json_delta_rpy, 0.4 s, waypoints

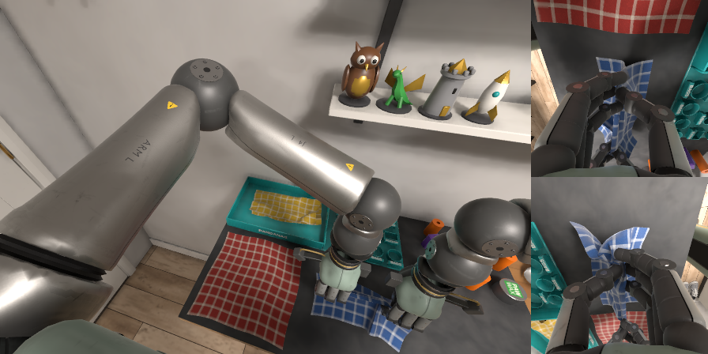R 381 -201 86, 0 0 -100, -100 2 0, 0, tips 0 -5 142, 23 3 143, 0 11 147, -23 1 144. L 384 -53 90, 0 1 -100, 100 0 0, 0, tips 0 4 142, 23 0 143, 0 -11 147, -23 0 144. Base. Camera 134 24 650, 69 22 -69, 31 -95 0

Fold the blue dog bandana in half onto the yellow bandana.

{"right": {"position": {"x": 3.3, "y": -1.5, "z": 26.8}, "rotation": {"roll": 0.1, "pitch": -3.0, "yaw": 0.9}, "grip": 0.01, "thumb": {"thumb_x": 0.0, "thumb_y": 8.7, "thumb_z": -4.3}, "index": {"index_x": 0.0, "index_y": -1.1, "index_z": -0.6}, "middle": {"middle_x": 0.0, "middle_y": -11.3, "middle_z": -4.6}, "ring": {"ring_x": 0.0, "ring_y": -2.0, "ring_z": 0.0}}, "left": {"position": {"x": 0.6, "y": 0.5, "z": 27.1}, "rotation": {"roll": -0.1, "pitch": -0.1, "yaw": 0.0}, "thumb": {"thumb_x": 0.0, "thumb_y": -8.4, "thumb_z": -5.1}, "index": {"index_x": 0.0, "index_y": -0.2, "index_z": 0.0}, "middle": {"middle_x": 0.0, "middle_y": 10.3, "middle_z": -4.5}, "ring": {"ring_x": 0.0, "ring_y": -0.1, "ring_z": -0.1}}, "base": {"forward": 0.1, "left": 0.2, "turn_left": 0.0}}
